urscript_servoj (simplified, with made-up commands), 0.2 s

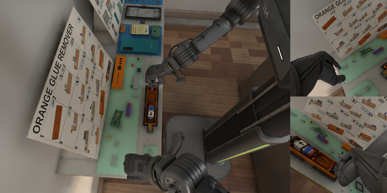R joints -11 23 -41 112 -16 -60 57, 346 -81 28, 0 13 -99, 100 -4 0, 0, tips 18 37 68, 15 41 105, 5 36 62, -9 34 56, -19 33 50. L joints -9 57 -28 127 18 -52 58, 383 220 128, 1 -21 -98, -100 0 -1, 9, tips 12 -24 105, 13 -55 105, 6 -36 62, -8 -34 55, -18 -32 50. Torso joints 920. Base. Camera 369 298 687, 1 -45 -89, -100 -6 2
right: servoj([-0.1842, 0.4094, -0.7180, 1.9541, -0.2743, -1.0434, 1.0033])
right: rq_move(255)
right: set_thumb([0.018, 0.037, 0.068])
right: set_index([0.015, 0.041, 0.105])
right: set_middle([0.005, 0.036, 0.062])
right: set_ring([-0.009, 0.034, 0.056])
right: set_little([-0.019, 0.033, 0.050])
left: servoj([-0.1573, 0.9919, -0.4847, 2.2184, 0.3121, -0.9099, 1.0176])
left: rq_move(226)
left: set_thumb([0.012, -0.024, 0.105])
left: set_index([0.013, -0.055, 0.105])
left: set_middle([0.006, -0.036, 0.062])
left: set_ring([-0.008, -0.034, 0.055])
left: set_little([-0.018, -0.032, 0.050])
set_torso([0.920])
set_base([0.000, 0.000, 0.0000])

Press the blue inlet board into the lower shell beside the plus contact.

right: servoj([-0.1839, 0.4222, -0.7097, 2.0481, -0.2476, -1.1254, 0.9736])
right: set_index([0.015, 0.042, 0.105])
left: servoj([-0.1579, 0.9917, -0.4849, 2.2177, 0.3114, -0.9089, 1.0177])
left: rq_move(225)
left: set_thumb([0.012, -0.023, 0.105])
left: set_index([0.012, -0.054, 0.105])
left: set_middle([0.006, -0.036, 0.061])
